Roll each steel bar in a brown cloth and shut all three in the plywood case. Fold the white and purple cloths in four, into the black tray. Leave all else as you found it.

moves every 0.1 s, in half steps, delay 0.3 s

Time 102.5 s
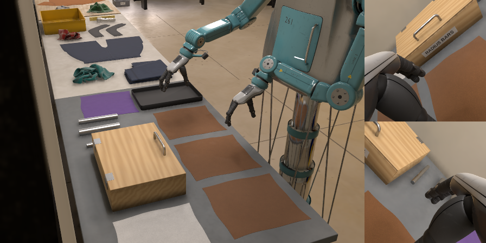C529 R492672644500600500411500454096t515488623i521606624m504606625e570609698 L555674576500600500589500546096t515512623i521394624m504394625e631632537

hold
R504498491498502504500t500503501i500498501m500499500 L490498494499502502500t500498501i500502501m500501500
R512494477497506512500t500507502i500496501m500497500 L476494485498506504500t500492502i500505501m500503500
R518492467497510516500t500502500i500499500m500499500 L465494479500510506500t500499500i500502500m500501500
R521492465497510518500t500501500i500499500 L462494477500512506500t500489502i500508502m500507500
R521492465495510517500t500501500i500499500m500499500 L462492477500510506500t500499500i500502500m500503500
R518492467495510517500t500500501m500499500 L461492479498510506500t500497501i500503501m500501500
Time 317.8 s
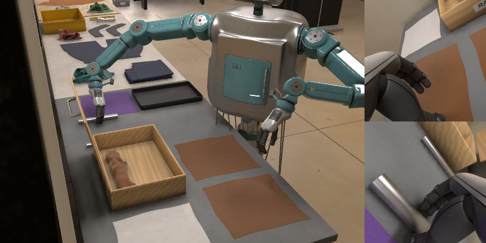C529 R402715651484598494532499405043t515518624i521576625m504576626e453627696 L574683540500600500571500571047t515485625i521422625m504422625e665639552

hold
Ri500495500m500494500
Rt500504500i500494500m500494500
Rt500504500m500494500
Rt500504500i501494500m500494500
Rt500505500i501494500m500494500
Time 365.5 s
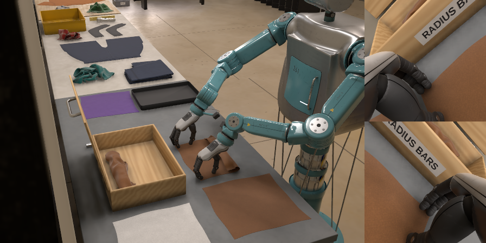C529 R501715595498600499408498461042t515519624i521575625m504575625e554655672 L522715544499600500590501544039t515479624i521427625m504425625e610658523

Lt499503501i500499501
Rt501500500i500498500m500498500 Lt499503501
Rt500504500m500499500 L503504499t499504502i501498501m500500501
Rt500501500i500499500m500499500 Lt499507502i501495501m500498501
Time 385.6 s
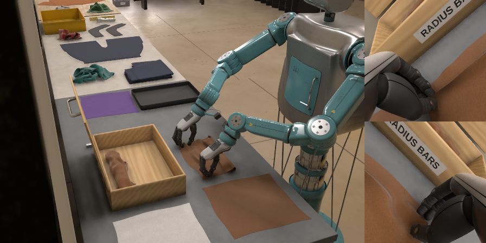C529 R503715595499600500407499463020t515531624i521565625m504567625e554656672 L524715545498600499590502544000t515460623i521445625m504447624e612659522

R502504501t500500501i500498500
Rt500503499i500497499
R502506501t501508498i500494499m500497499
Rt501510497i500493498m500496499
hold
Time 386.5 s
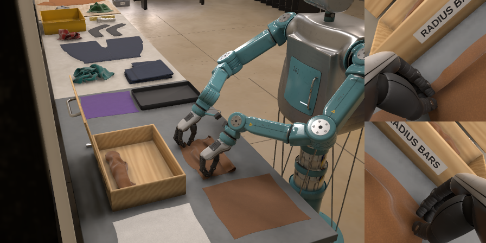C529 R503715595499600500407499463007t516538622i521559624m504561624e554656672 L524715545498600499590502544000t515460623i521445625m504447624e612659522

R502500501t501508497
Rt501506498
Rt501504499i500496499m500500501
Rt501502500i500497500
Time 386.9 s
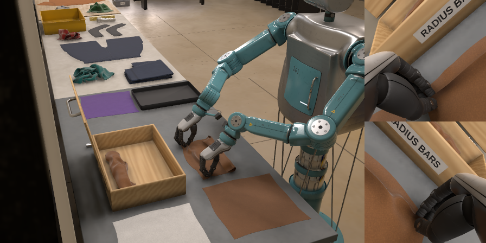C529 R504715595499600500407499463000t516543621i520556624m504558623e554656672 L524715545498600499590502544000t515460623i521445625m504447624e612659522

Rt500500501i500498500m500501501
Rt500499501i500499500
Rt501505499i500495499m500498500
Rt502512496i500491497m500496499
Rm500495498
Rt501513495i499490496
Rm501496499
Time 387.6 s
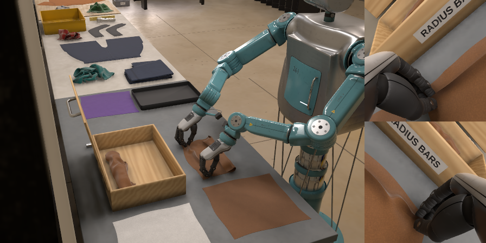C529 R504715595499600500407499463000t515542623i521556624m504557624e554656672 L524715545498600499590502544000t515460623i521445625m504447624e612659522

hold
hold
Rt502513495
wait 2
R502492501 L503494499500504500500
R504480502500502500500 L504482500500506500500
R508472501 L506474502500508500500e501484483
R510472502500502500500 L507472505500510500500
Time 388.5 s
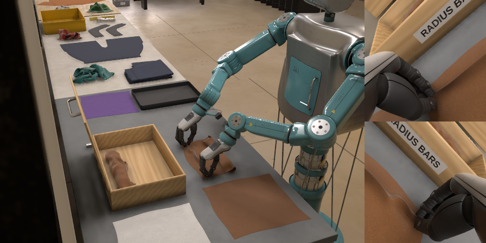C529 R504715596499600500407499463000t515542623i520556624m505555624e554656673 L524715545498600499590502543000t515460623i521445625m504447624e612659521

R512476503500504500500 L509476504500510500500
R514478504 L511478505500508500500
R517480507 L514478504
R520480509 L518478508
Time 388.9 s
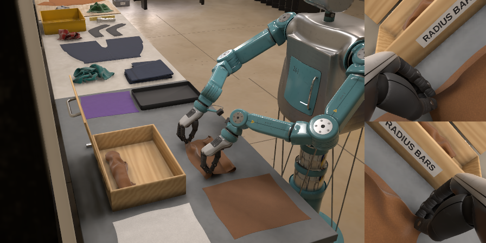C529 R506710596499600500407499464000t515543623i520556624m505554624e554655674 L525710546498600499592502538000t515460623i521445625m504447624e612657518

R525482508e497494518 L524480510
R528484510e497494518 L527484509
R530486511 L528488510
R530490511 L532490511
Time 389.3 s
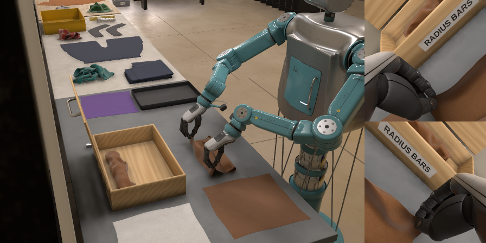C529 R509706597499600500406499465000t515543623i520556624m505554624e553654677 L528706547498600499594502535000t515460623i521445625m504447624e614656516

R531496513 L534496512
R532500511 L532500511
R532500511 L532500511
R534500512 L534500512
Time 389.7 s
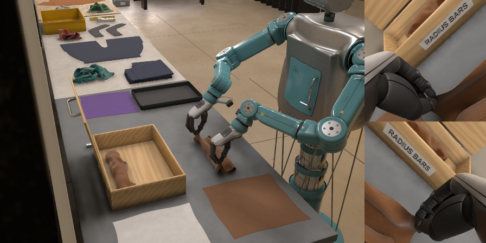C529 R515703600499600500406499465000t515543623i520555624m505554624e553654681 L534703549498600499594502535000t515460623i521445625m504447624e617656513

R534500512 L533500514
R532502511 L532502511
R528504510 L528504510e509500493
R528506510 L527506509
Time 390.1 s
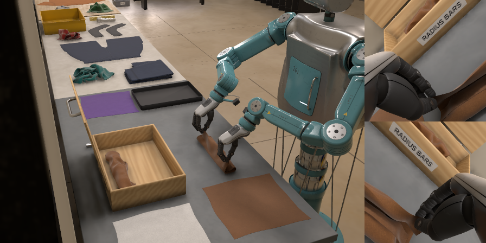C529 R522703602499600500406499465000t515543622i520555624m505554624e555656684 L541702552498600500594502535000t515459623i521445625m504447624e621658512

R527508509 L526508511
R524512510e504502510 L526510511
R522514509 L523514507
R518514508 L519516506
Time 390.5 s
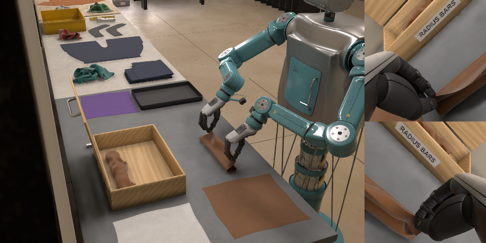C529 R530703605499600500406499465000t515543622i520555624m505554624e557658688 L548703554498600499594502535000t515459623i521445625m504447624e624659510

R517516505 L517516507
R514514504 L515516506
R514516504 L513516505
R511518505 L511516505
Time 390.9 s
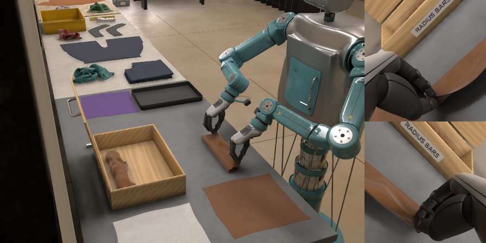C529 R534706606499600500406499465000t515543622i520555624m505554624e558658689 L553706556498600499594502535000t515459623i521445625m504447624e627661510

R509520504 L509520504
R509520504 L507520503
L506512502
hold
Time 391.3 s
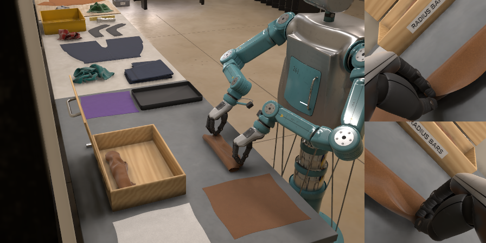C529 R536709607499600500406499465000t515543622i520555624m505554624e560660690 L555709557498600499594502535000t515459623i521445625m504447624e629662511

hold
hold
R500502500t502510496i500491497 L500502500t502486495i500509497m500502499
R502504501t501503499i500496499m499501500 L502504501t501494498i500504499m500499500
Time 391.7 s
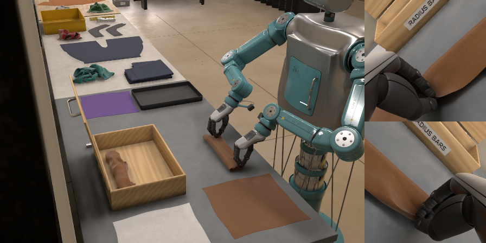C529 R538712608499600500406499465000t515543622i520555624m505554624e561661690 L557712557498600499594502535000t515459623i521445625m504447624e630663511

R504504502t500494501i501502500m499504501 L504504502t500503500i500498500m500495501
R504504502t500491502i500504501m500505501 L504504502t500506501i500496500m500495501
R506504502t500489502i500506501m500506501 L506504500t500509501i500493501m500493501
R510504502t500493501m500503501 L508502501t500506501i500495501m500496500
R512502503t500495500i500504500m500503500 L511502505t500505500i500496500m500496500
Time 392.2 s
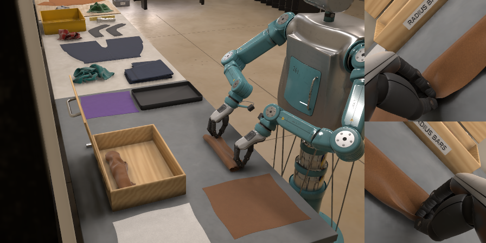C529 R538712608499600500406499465000t515542623i521556625m504556624e561662691 L557712558498600500594502535001t515460623i521445625m504444625e630664511

R513502505t500498500i500502500 L513502505t500502500i500498500
R515502506t500497500i500503500m500503500 L516502504t500503500i500497500m500497500
R517502507 L517502505
R519502506t500498500i500502500m500503500 L518502508t500503500i500498500m500498500
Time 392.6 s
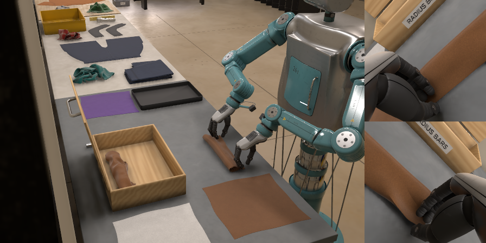C529 R540713609499600500406499465016t515531624i521562625m504562625e562662691 L559713558498600499594502535016t515468624i521438625m504438625e631664511

R520502509t500498500i500502500 L520500509i500498500m500498500
R522502509i500502500m500502500 L523500507t500502500i500498500
R525500508t501498500i500502500m500502500 L525502508t500502500i500498500m500498500e508498497
R525500508m500502500 L525502508i500498500
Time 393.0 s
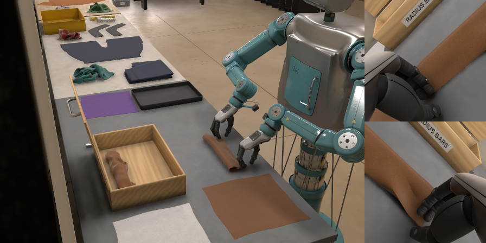C529 R544713610499600500406499465021t515529624i521565626m504565625e563663693 L563713560498600499594502535021t515471624i521436625m504435625e633665511

R525500508t500498500i500502500m500502500 L522500509t500503500i500497500m500498500
R520498509t500497500i500502500m500502500e500500506 L520498509m500498500
R517494507i500502500m500502500 L518494508t500503500i500498500m500497500
R515490506t500497500i500502500m500502500 L516490504i500498500
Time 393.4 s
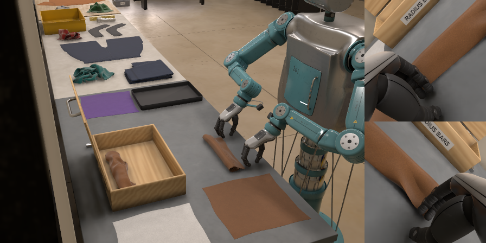C529 R548713612499600500406499465025t515527624i521567626m504567625e565664694 L567713561498600499594502535025t515473624i521433625m504433625e635665510

R514488504i500502500m500502500 L514486504
R507490503
L504498502
R500500500
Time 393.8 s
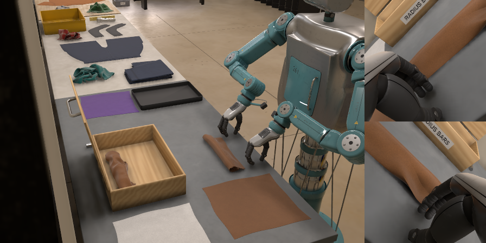C529 R552712613499600500406499465030t515524624i521569626m504569625e565664695 L571712563498600500594502535031t515476624i521431625m504430625e636666510

hold
hold
hold
R496488498502500496500t500498500i500502500m500502500 L496488498502500496500t500503500i500498500m500498500
R492476499500500494500t500497500 L492478499503500493500m500497500
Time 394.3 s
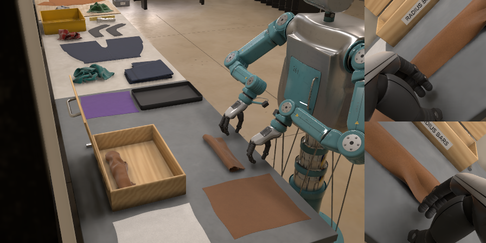C529 R553711614499600500406499465032t515523624i521570626m504570625e565664695 L572711563498600499594502535032t515476624i521430625m504430625e637666510

R490474498500500494500t500496500i500504500m500504500 L488476497503500493500t500504500i500496500m500496500
R488476497502500494500t500498500i500502500m500502500 L487478495501500492500i500498500m500498500
R484482496503500493500t500496500i500504500m500504500 L485482494501500492500t500504500i500496500m500496500
R481488494503500493500t500498500i500502500m500502500 L482486492503500493500i500498500m500498500
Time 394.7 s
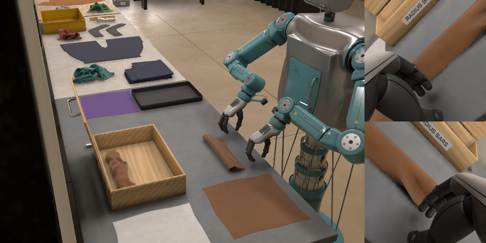C529 R552708613502600500406502465036t515521624i521572626m504572625e564663695 L571708563501600501594498535036t515478624i521428625m504428625e635665510

R477494493503500493500t500497500i500503500m500503500 L475492492503500493500t500503500i500497500m500497500
R471496492502500494500 L468496489502500494500
R463498489502500494500t500498500i500502500m500502500 L459498485502500494500t501502500i500498500m500498500e474484500
R458498487502500494500t500498500i500502500 L451498482502500494500i500498500
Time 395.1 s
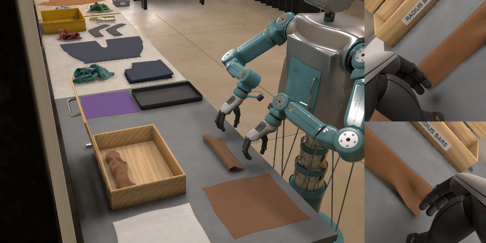C529 R549705612507600502407507465043t515518624i521576626m504576625e561661694 L568705561507600503593493535043t515482624i521424626m504424625e632663510

R458500487503500493500m500501500e483484484 L449498483502500494500
R460500487501500492500t501498500m500501500 L454498485503500493500t500502500m500499500
R469500491500500494500i500501500m500501500 L464498487502500494500i500499500
R479500493502500496500 L475500492502500494500
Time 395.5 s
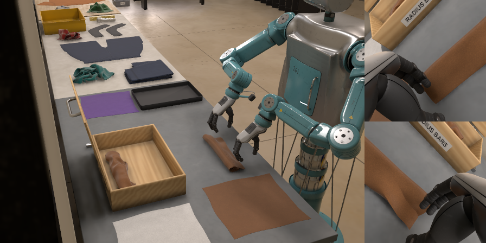C529 R541704610512599505407512465047t515516624i521578626m504578625e559659691 L559704558512599504593488535047t515484624i521422626m504422625e627660510

R493508497502500496500t500499500 L489508495
R502516501 L498514499
R509522504 L504520502
R511524505 L507522503
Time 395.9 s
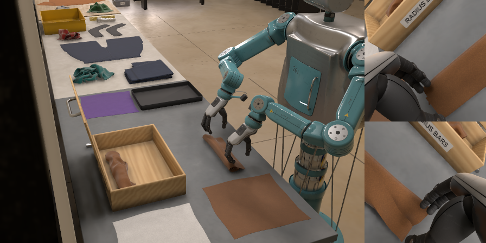C529 R535705608516598506408517466050t515515624i521579626m504579625e556657687 L552705556517598506592482534050t515486624i521421626m504421625e622659512

R509520504 L511518505
R509514504 L514510504
R511510505 L516504504
R511510505 L517504505
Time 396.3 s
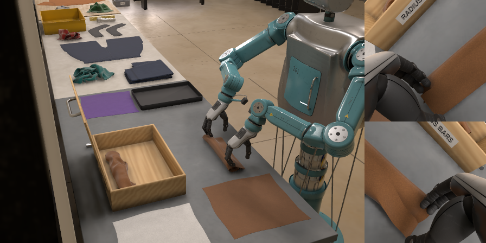C529 R537709609517598506408518465050t515514624i521579626m504579625e558658688 L553709556516598506592482534050t515486624i521421626m504421625e623660512

R509508504 L518508508
R509508504 L517510507
R511508505 L517510507
R512506503 L517508507
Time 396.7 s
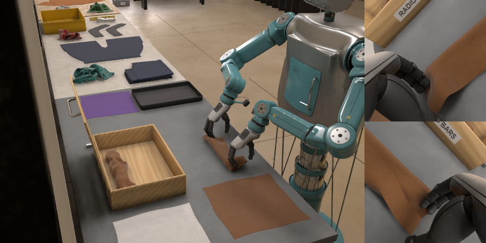C529 R539711610517598506408518466050t515514624i521579626m504579625e559660689 L557710558516599506592483534050t515486624i521420626m504421625e625661512

R514504504 L517508505
R514502504 L516508504
R513502505 L515506506
R515502506 L515504506
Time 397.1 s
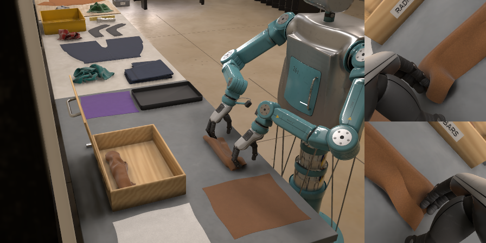C529 R542713611516598506408517466050t515514624i521579626m504579625e560661690 L561712559516599506592483534050t515486624i521420626m504421625e627663512

R518502508 L517504505
R522500509 L521502507
R524500510 L525500508
R527500509e503500508 L524498510e509498495
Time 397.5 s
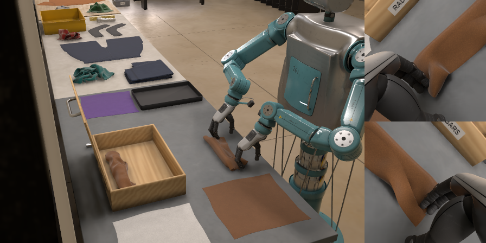C529 R545713612517598506408517466050t515514624i521579626m504579625e561661691 L564713560516598506592483534050t515486624i521420626m504421625e629664512

R527500509e503500508 L524500510
R527500509e505502509 L525500508
R525500508 L523500507
R520500509 L520500509
